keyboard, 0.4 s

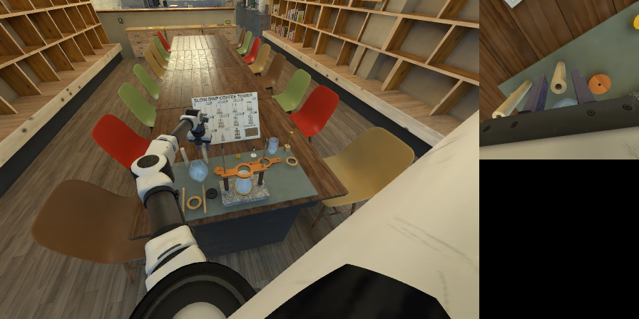R -197 616 678, 1 98 17, 100 0 -8, 40. Base. Head -32 46. Camera 1464, 0 72 69, 100 0 0

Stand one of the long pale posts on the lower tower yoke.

> r1 x40
